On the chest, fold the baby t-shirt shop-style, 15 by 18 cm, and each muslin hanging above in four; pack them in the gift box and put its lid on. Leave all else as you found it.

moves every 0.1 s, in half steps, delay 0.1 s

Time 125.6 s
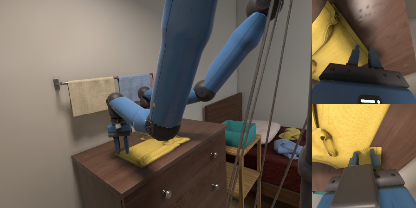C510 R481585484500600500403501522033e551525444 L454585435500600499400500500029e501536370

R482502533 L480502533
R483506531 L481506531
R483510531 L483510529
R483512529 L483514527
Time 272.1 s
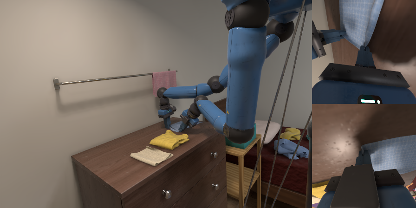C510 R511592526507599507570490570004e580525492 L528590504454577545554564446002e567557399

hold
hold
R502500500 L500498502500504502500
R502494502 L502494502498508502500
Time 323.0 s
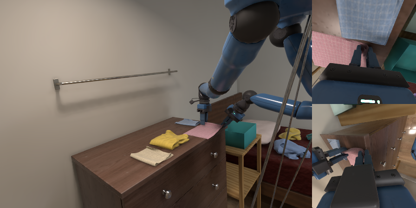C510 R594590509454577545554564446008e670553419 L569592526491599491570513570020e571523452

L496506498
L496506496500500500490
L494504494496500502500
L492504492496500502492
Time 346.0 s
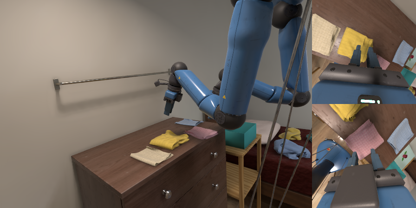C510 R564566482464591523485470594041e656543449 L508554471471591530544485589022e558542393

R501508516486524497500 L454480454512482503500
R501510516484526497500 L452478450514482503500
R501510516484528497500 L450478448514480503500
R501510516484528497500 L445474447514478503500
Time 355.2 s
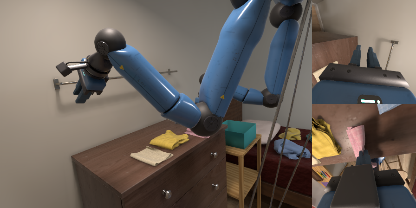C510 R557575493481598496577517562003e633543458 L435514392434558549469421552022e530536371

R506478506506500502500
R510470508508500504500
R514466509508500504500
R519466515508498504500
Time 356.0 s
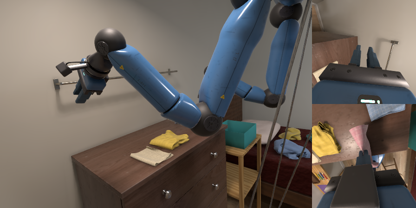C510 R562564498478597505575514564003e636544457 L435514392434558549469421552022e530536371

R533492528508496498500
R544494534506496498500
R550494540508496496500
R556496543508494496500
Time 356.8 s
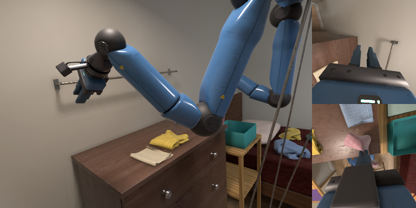C510 R583561515481597514571503570003e641544456 L435514392434558549469421552022e530536371

R554500545504498498500
R552502544502500498500
R550506544500500496500
R550510546498500496500
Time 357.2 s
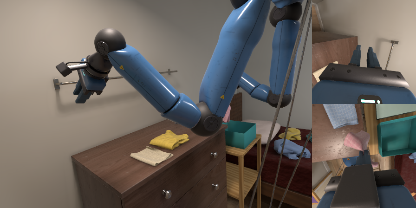C510 R595561525483597516570501571003e641544457 L435514392434558549469421552022e530536371

R552516548496500494500
R552522546494500492500
R552524546494500492500
R550526542494500492500
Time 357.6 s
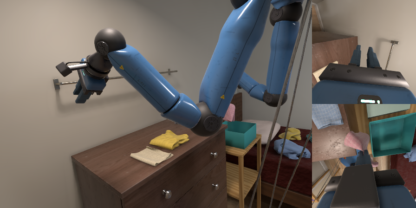C510 R606565536486598513570501571003e640544462 L435514392434558549469421552022e530536371

R546528538494500490500
R540530534494500490500
R533530530494502492500
R525530523494502494500
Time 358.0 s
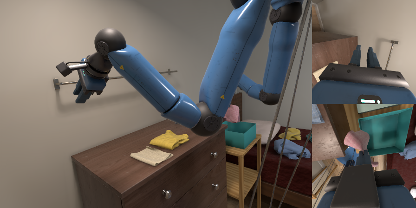C510 R617571545493599507570500571003e639543469 L435514392434558549469421552022e530536371

R519530515496500494500
R512532509498500494500
R506536506498500496500
R504540504496500496500
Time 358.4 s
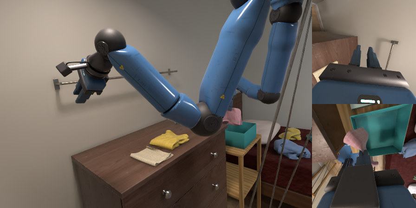C510 R621578549497600503570500571003e639542472 L435514392434558549469421552022e530536371

R504542504
R504540504498500498500
R504538502498500498500
R502528502500500498500
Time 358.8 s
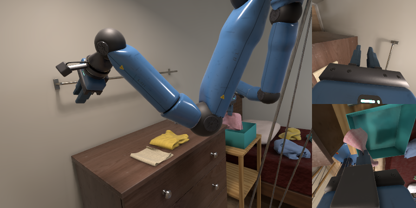C510 R622588549499600500570501571003e639542472 L435514392434558549469421552022e530536371

R500518500500500498500
R500508498
R500502500
hold
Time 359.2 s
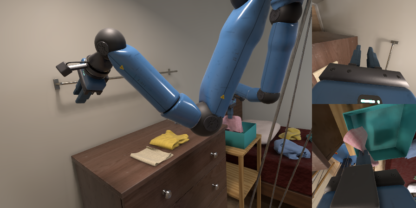C510 R622592550500600500570500571003e639542472 L435514392434558549469421552022e530536371

hold
hold
hold
hold
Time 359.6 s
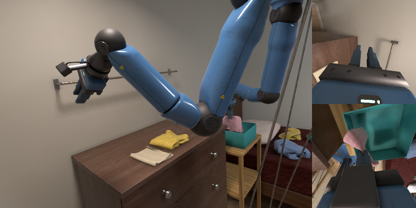C510 R622592550500600500570500571003e639542472 L435514392434558549469421552022e530536371

R500512500
R500524500500500498500
R500534498
R500540500502500498500
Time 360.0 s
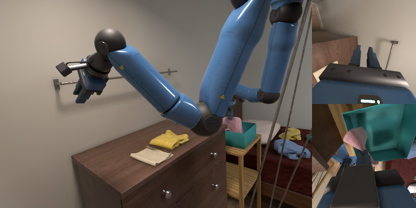C510 R622595550501600500570500571003e639542472 L435514392434558549469421552022e530536371

R500538500502500496500
R500532502502500494500
R504524506504500496500
R508518510504500496500
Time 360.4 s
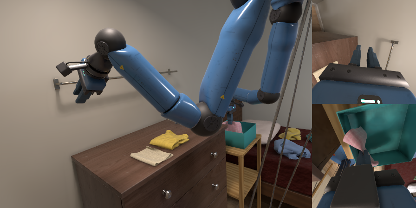C510 R622603550504600500570497571003e639542472 L435514392434558549469421552022e530536371

R515514513504500494500
R519512519506500494500
R523512523506500494500
R523512523504498492500
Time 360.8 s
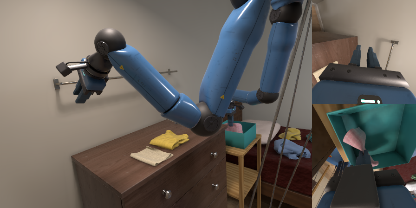C510 R625607553508600504570492571003e639542473 L435514392434558549469421552022e530536371

R519514521504498492500
R519516519506500494500
R519518517506500494500
R521518519504500492500
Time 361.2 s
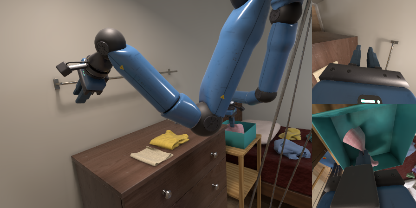C510 R629611558513599507569486571003e638541476 L435514392434558549469421552022e530536371

R521518521504500494500
R519518521506500494500
R519520519506500494500
R519520519504500494500
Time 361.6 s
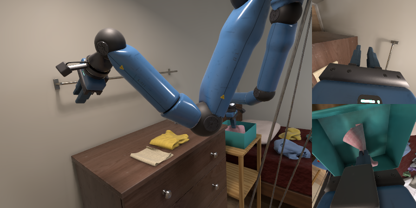C510 R634615562518598510568480570003e638540480 L435514392434558549469421552022e530536371

R519518517504500494500
R517518517504500494500
R517520517504500494500
R519524517504500494500
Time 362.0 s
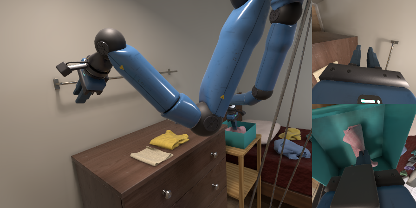C510 R638619567523597513567475570003e638538484 L435514392434558549469421552022e530536371

R521524519506500494500
R519526519506500494500
R519526521504500494500
R519526519504500496500
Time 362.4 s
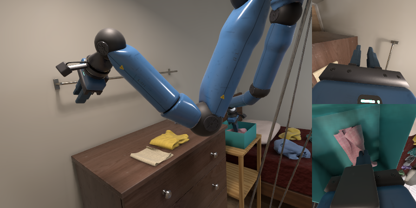C510 R642625571527595516566469569003e638536490 L435514392434558549469421552022e530536371

R519524519504500496500
R517524517504500496500
R515520515504500496500
R513516511504500496500
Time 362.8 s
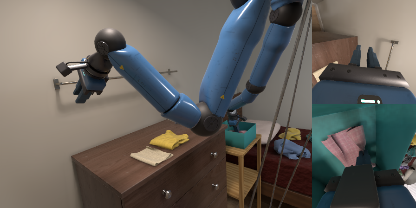C510 R646631575530593518565465568003e637531499 L435514392434558549469421552022e530536371

R508510510
R504506504
hold
R500500500
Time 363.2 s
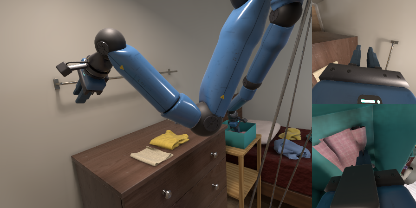C510 R648634577532593520564463567003e637527506 L435514392434558549469421552022e530536371

R500500500
hold
hold
hold
hold
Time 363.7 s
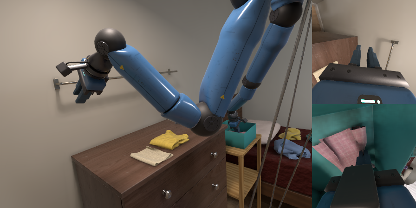C510 R648634577532593520564463567003e637526506 L435514392434558549469421552022e530536371

R500500500500500500507
R502500502
hold
hold
R500498500500500500511
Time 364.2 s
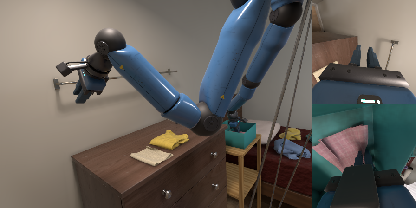C510 R648634578532593520564463567009e637525508 L435514392434558549469421552022e530536371

R502498500
R502498502500500500510
R502498502
R502496502500500500504
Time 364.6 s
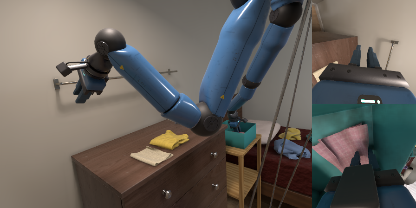C510 R648634578532593520564463567031e637525507 L435514392434558549469421552022e530536371

R502496500
R500492500
R500488498
R498480498498500502500
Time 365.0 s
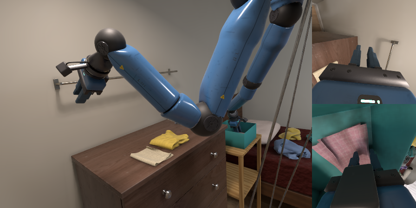C510 R649633578532593520564463567035e637527505 L435514392434558549469421552022e530536371

R496474496496500506500
R494468494496500506500
R494464494496500506500
R490460492496500508503
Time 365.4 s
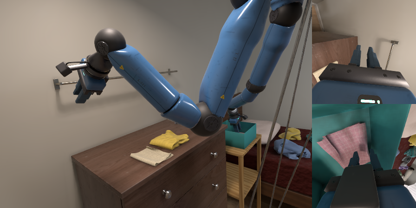C510 R648627577529594518565467568035e638532498 L435514392434558549469421552022e530536371

R487454489496500508500
R481444487496500508500
R475436483494500510500
R471430479495500512505
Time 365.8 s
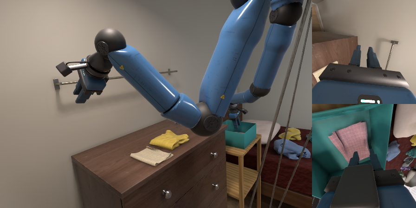C510 R645617575523596516567473569035e639536490 L435514392434558549469421552022e530536371

R467428478495500512500
R469430479494500510500
R471436481494500510500
R475450485496500508500
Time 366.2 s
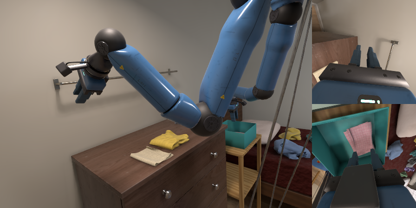C510 R638601570514598512569481570040e640539484 L435514392434558549469421552022e530536371

R483466489496500504500
R490480494
R496492500500500502500
hold
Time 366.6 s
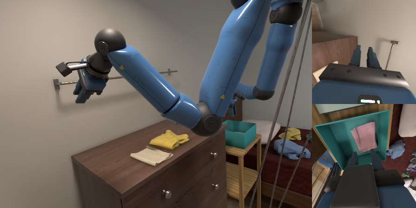C510 R634592567511599510570486570040e639539483 L435514392434558549469421552022e530536371

R502500500
hold
hold
R486486495
R467472488498500502500
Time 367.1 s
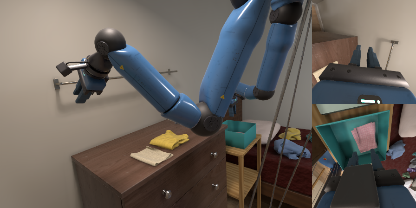C510 R634592568510599510570486570040e639539483 L435514392434558549469421552022e530536371

R451462482498500504500
R439458477498500506500
R431456473498500506500
R425456472
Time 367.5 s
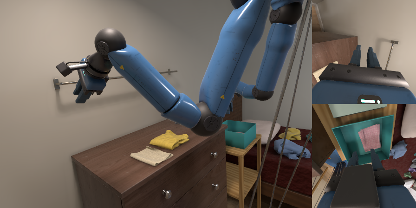C510 R624585564507599509570488570040e637539481 L435514392434558549469421552022e530536371

R423464472498500504500
R423474474
R423482474498498504500
R419490472
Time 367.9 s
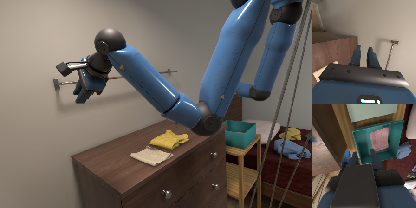C510 R607577557505600509570491570040e633539480 L435514392434558549469421552022e530536371

R412492470
R408494470
R406494470498498502500
R406494470
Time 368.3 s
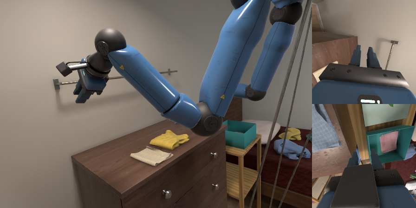C510 R588575551504600508570492571040e626538480 L435514392434558549469421552022e530536371

R408496470498498500500
R413496472500496500500
R421498474
R429498475500498502500
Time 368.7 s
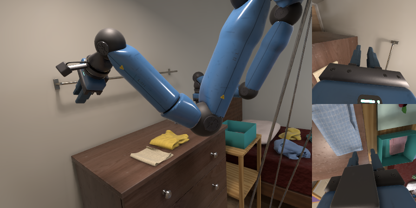C510 R567574544503600507568492573040e617535482 L435514392434558549469421552022e530536371

R435502479498498502500
R441508481498498500500
R443512481498496498500
R445516483
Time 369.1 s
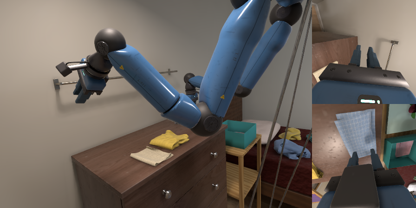C510 R552575539503600507567493574040e609532483 L435514392434558549469421552022e530536371

R451518484498498498500
R459516486498498498500
R469512489
R482508493500498500500
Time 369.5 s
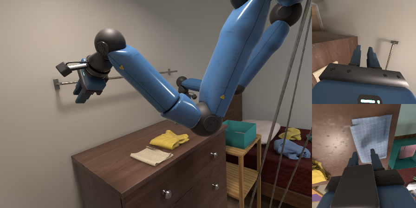C510 R542579535505600505566492575040e602528484 L435515392434558549469421552022e530536371

R492504496
hold
hold
R502514502500500500503
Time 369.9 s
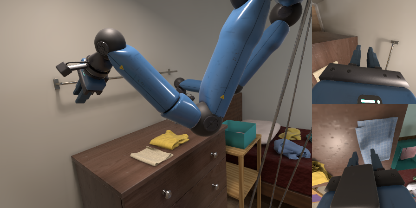C510 R539580534506600505565492576040e600527484 L435514392434558549469421552022e530536371

R502530504500500500505
R502536504
R502534504
R502528502
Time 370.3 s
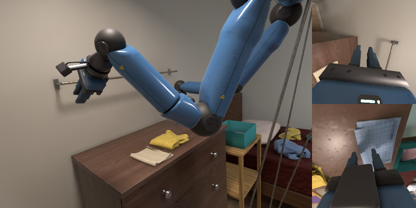C510 R539585535506600505565492576045e600527484 L435515392434558549469421552022e530536371

R502520500
R502516500
R502512500
R500508500
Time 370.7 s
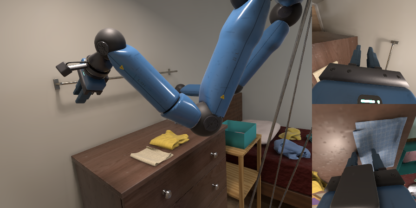C510 R539591535506600505565492576045e601527484 L435514392434558549469421552022e530536371

R500506500500500500495
R502504502
R502504504500500500490
R504504504
